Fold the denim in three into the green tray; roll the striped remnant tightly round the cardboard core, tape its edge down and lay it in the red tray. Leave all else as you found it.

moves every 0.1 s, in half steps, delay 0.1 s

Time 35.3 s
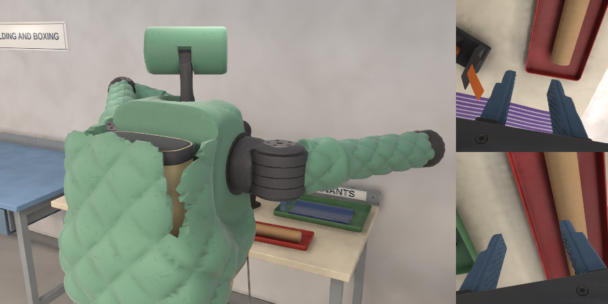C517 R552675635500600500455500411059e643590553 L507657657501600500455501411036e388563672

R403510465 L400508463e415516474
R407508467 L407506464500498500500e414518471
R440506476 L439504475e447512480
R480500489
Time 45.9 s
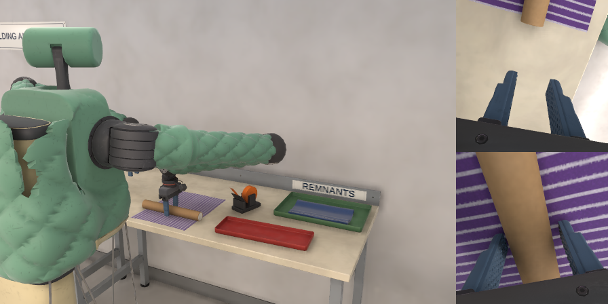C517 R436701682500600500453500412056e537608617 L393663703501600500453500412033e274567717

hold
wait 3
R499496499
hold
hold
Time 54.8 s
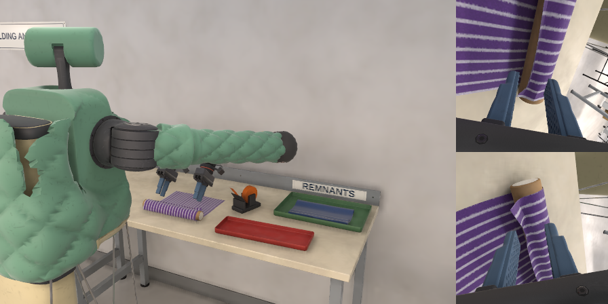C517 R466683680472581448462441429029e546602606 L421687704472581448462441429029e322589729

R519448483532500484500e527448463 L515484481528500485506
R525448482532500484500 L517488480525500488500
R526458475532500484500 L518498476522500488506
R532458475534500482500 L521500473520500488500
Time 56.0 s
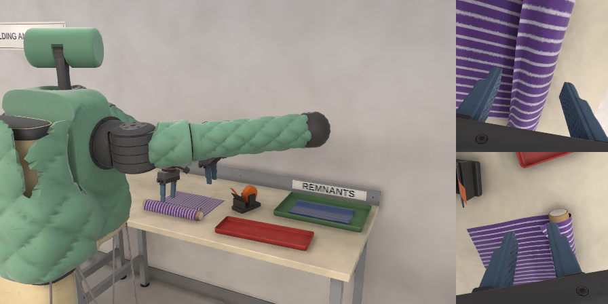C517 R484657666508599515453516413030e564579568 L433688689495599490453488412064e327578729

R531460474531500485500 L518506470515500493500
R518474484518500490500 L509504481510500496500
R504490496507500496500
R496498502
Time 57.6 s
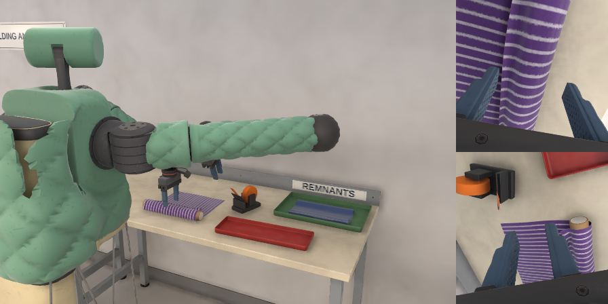C517 R490650661518592534456539419030e567578554 L436694683500600500453500412070e335582729

L509524522
L509492525
L510476524
L513468527
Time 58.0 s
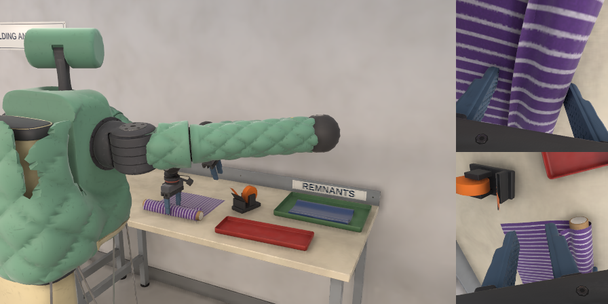C517 R490650661518592534456539419030e567578554 L439699688500600500453500412070e336583729

L515470531
L516474535
L516480535e508494500
L516486538e511494500
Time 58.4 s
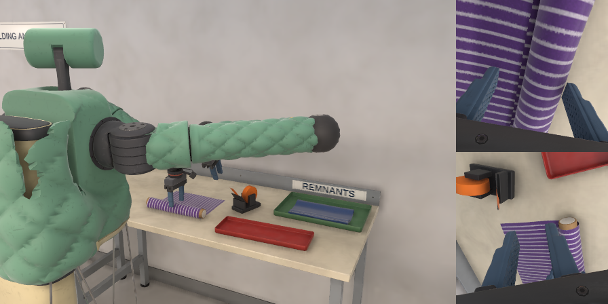C517 R490650661518592534456539419030e567578554 L442693694500600500453500412070e336580729

L516492538
L516498538
L518500539
L518500539
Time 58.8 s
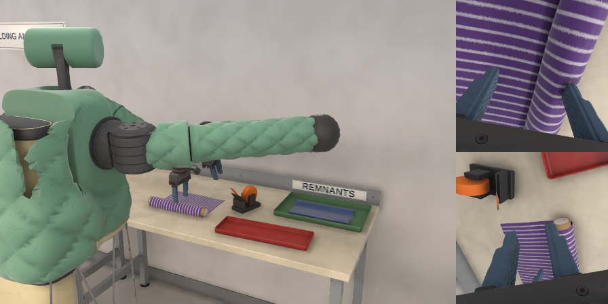C517 R490650661518592534456539419030e567578554 L446692701500600500453499412070e337579729

L515498534
L502490507
L487480476e500488500
L470480444
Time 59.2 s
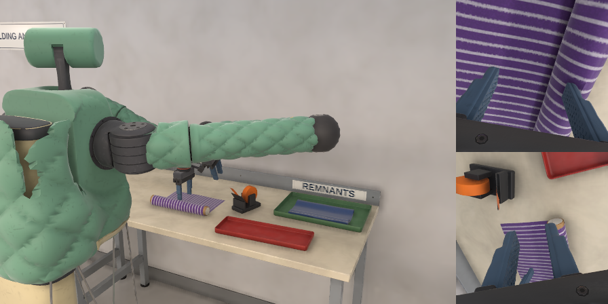C517 R490650661518592534456539419030e567578554 L449691706500600500453499412070e337579729

L462488430
L472496451
L488498480
R499498501
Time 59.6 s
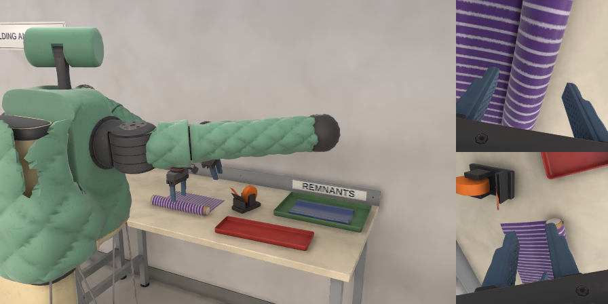C517 R490650661518592534456539419030e567578554 L443689696500600500453500412070e335578729

hold
hold
hold
L496496499
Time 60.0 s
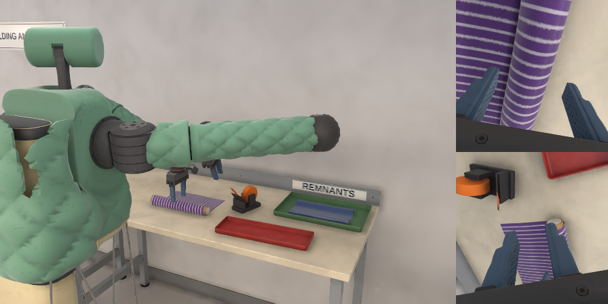C517 R490650661518592534456539419030e567578554 L443690696500600500453500412070e335578729

hold
hold
L497498500
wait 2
L499534501
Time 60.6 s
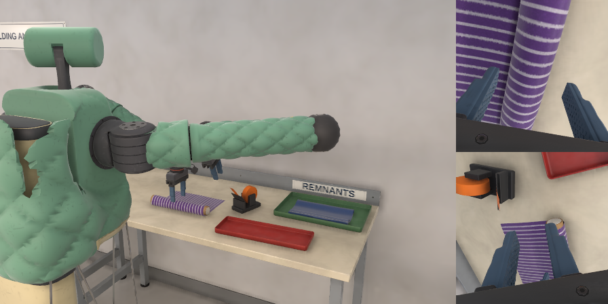C517 R490650661518592534456539419030e567578554 L443690696500600500453500412070e335578729

L500564506e524544501
L503558511e523536499
L510526521
L512492522
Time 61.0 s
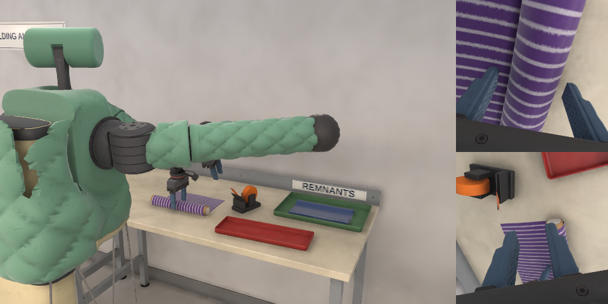C517 R490650661518592534456539419030e567578554 L444700698500600500453500412070e338583729

L512474525
L512466528
L512470531
L515476534
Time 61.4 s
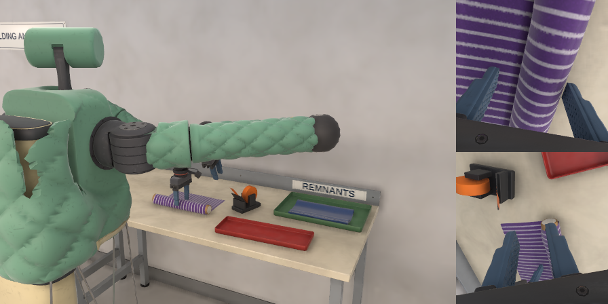C517 R490650661518592534456539419030e567578554 L447695704500600500453500412070e338581729

L518478536
L519486538e517504500
L518492539e521502498
L516496538
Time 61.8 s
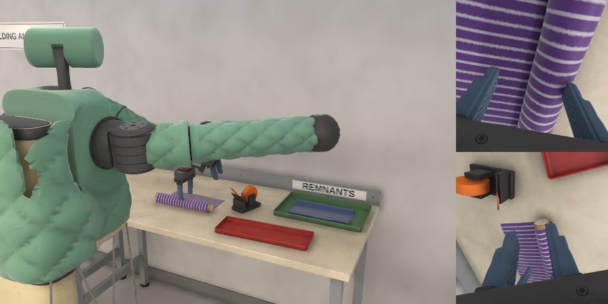C517 R490650661518592534456539419030e567577554 L451692710500600500453500412070e339581729

L516500538
L518498539
L515498534
L502486507
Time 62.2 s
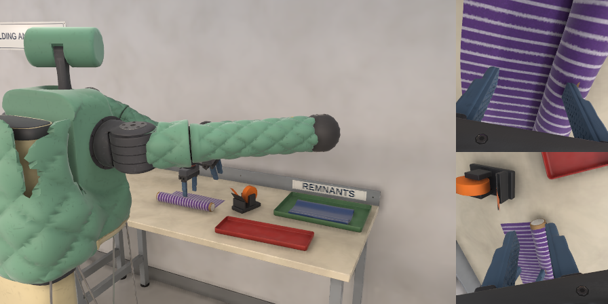C517 R490650661518592534456539419030e567578554 L455692719500600500453499412070e341581728

L485478475
L470480444e492488500
Re499500507 L463490432e492492500
L472496451
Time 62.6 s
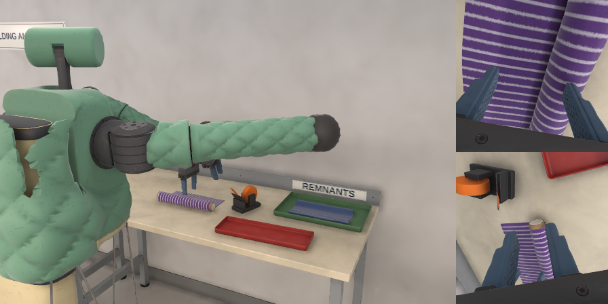C517 R490650661518592534456539419030e567578554 L452689713500600500453500412070e339578729

hold
L497500497
hold
hold
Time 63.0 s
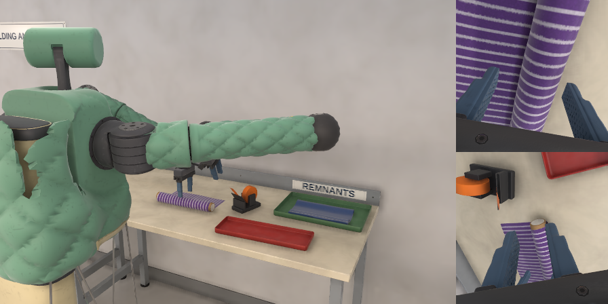C517 R490650661518592534456539419030e567577554 L450689709500600500453500412070e338578729

hold
hold
hold
hold
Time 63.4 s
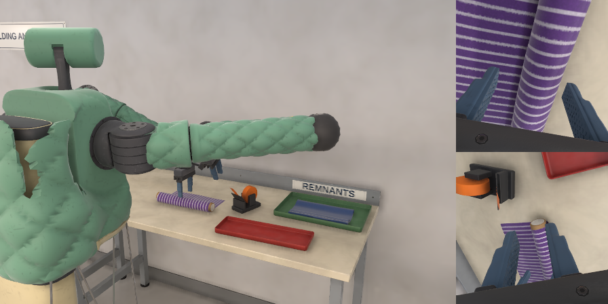C517 R490650661518592534456539419030e567577554 L450689709500600500453500412070e338578729

L491518486
L485540475
L490556485
L500552506e524538498
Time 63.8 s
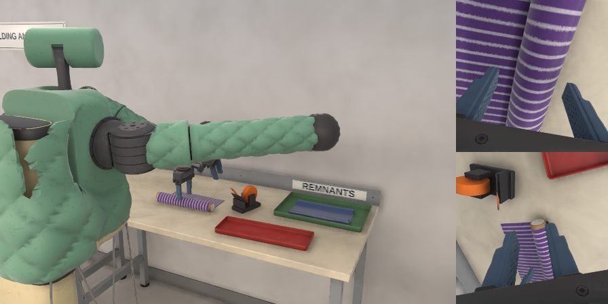C517 R490650661518592534456539419030e567577554 L448695706500600500453500412070e338582729

L507524518
L510490524
L511470527
L512466528
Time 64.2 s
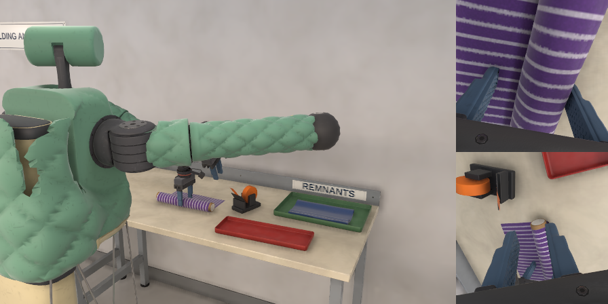C517 R490650661518592534456539419030e567577554 L450699710500600500453500412070e340584729

L515468531
L518474534
L516482535
Re497504509 L516488538e521504498
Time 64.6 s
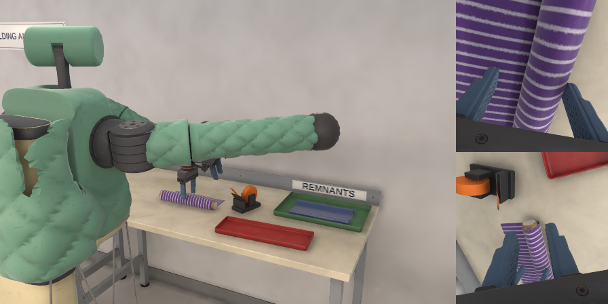C517 R490650661518592534456539419030e567577554 L454693717500600500453500412070e341582728

L518492539e524508498
L518494539e525512497
L518498539e527518498
L518500539e528518497
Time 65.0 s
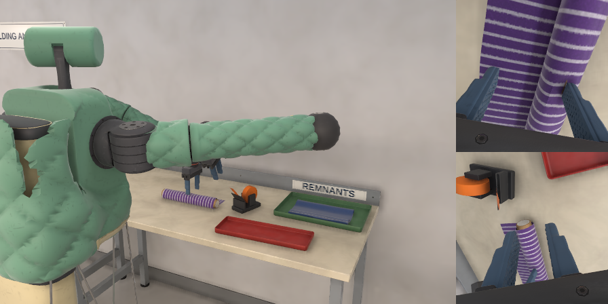C517 R490650661518592534456539419030e567577554 L458692724500600500453499412070e344581728

L519500541
L516498535
L507488515
L494478492
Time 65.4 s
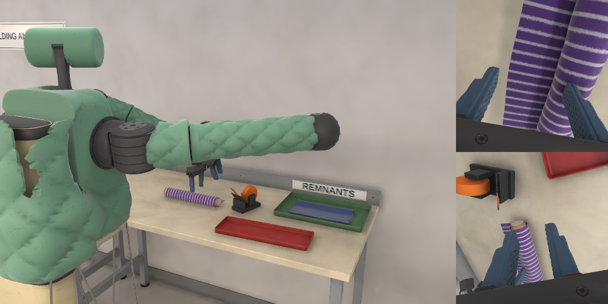C517 R490650661518592534456539419030e567577554 L462692732499600499453499412070e347583728

L481480468
L471490450e487498502
Re500500506 L468496441e489496500
L469496446e490498502
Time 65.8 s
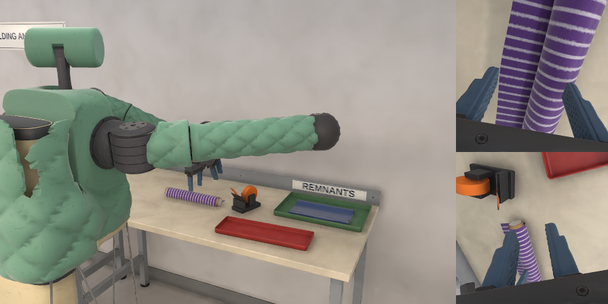C517 R490650661518592534456539419030e567576554 L459689725500600500453500412070e343580728

Re500514506 L479500464e499506499
L491494486
hold
hold
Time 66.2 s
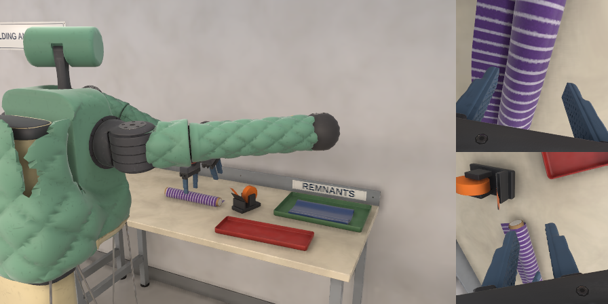C517 R490650661518592534456539419030e567577554 L455690719500600500453500412070e341579728

hold
hold
L500536506
L505568513
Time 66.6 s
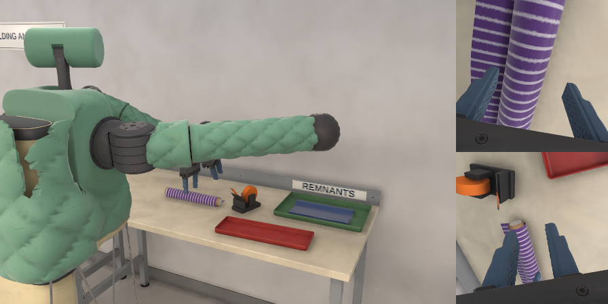C517 R490650661518592534456539419030e567577554 L455689720500600500453500412070e341579728

L507560518
L510522524
L512490528e520508497
Re499502507 L512472525e518496498
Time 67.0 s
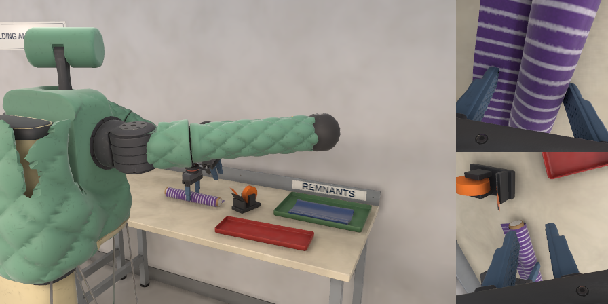C517 R490650661518592534456539419030e567577554 L458699725499600500453499412070e345586728

L513466529e521494498
L515474531
L518470536
L516480538
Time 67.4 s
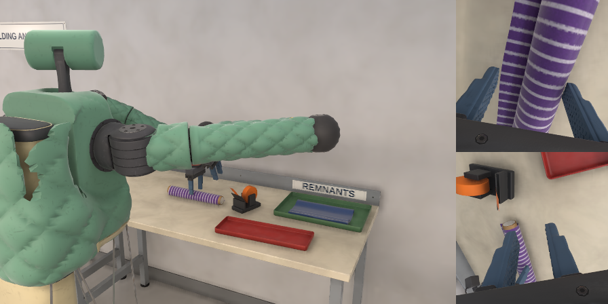C517 R490650661518592534456539419030e567578554 L462693732500600500453500412070e347583728

L516490538
L519494541e531516494
L519496541e534516494
L519500541e539522493
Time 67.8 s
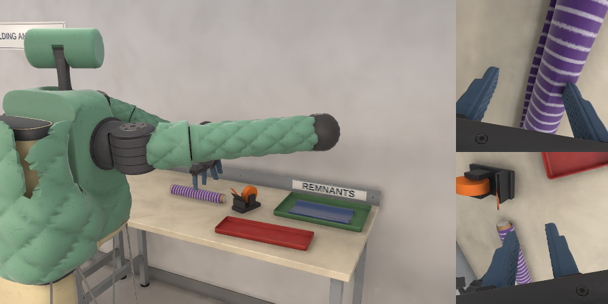C517 R490649661518592535456539419030e567576554 L466691740500600500453499412070e351584727

L518502539e539526493
L518500539
L509490520
L496480493
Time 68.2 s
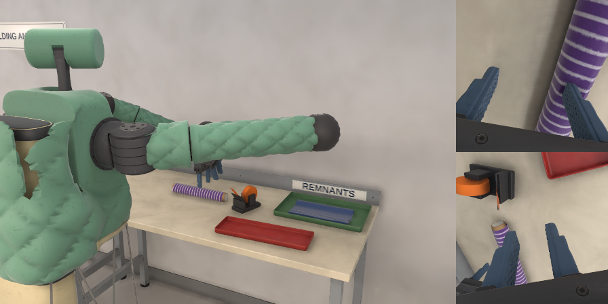C517 R490650661518592534456539419030e567577554 L470692747499600499453499412070e355586726

L479478469
L472486451
L468494444e486494503
L472498445
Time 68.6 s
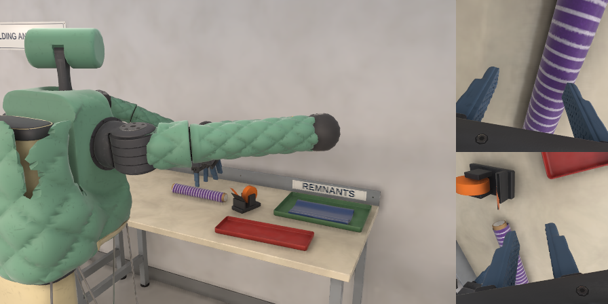C517 R490650661518592534456539419030e567577554 L465689738500600500453500412070e349583727

L482498466
L491500486
hold
hold
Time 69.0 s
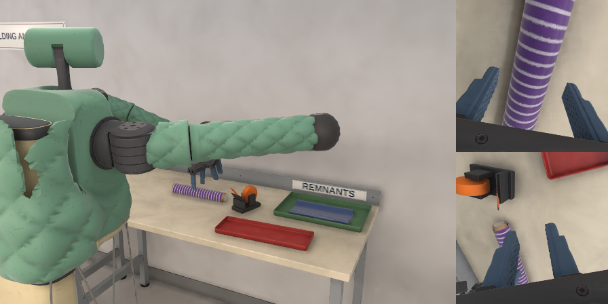C517 R490650661518592534456539419030e567577554 L464689734500600500453500412070e348582728

hold
L497532500
L499564504
L503564511e531548494
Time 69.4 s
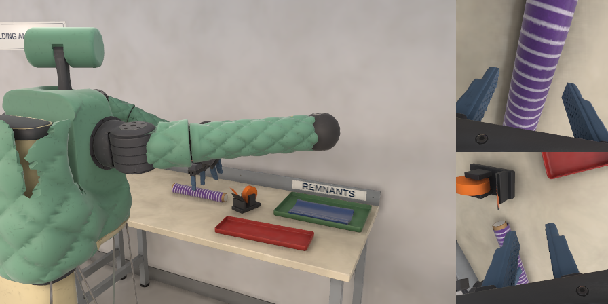C517 R490650661518592534456539419030e567577554 L463696734500600500453500412070e349586727

L510528521e528528494
L512494522e524514495
L510474524e523508497
L512464528
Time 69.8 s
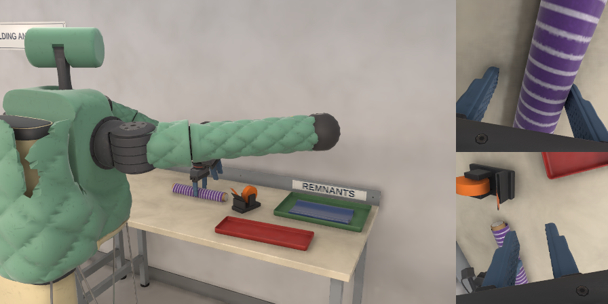C517 R490650661518592534456539419030e567577554 L466698739500600500453500412070e352587727

L513468529
L513474532
L515478536
L516486535
